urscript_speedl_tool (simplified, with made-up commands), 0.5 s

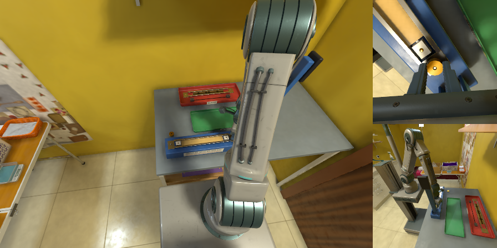R 234 671 419, 1 100 -1, 39 0 92, 25. Base. Head -8 54. Camera 760, 0 81 59, 100 0 0

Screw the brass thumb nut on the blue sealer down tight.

speedl(in_tool([0.001, 0.000, 0.000, -0.01, 0.01, -1.29]), a=5)
rq_move(171)
set_base([0.000, 0.000, 0.000])
set_head([0.00, 0.00])
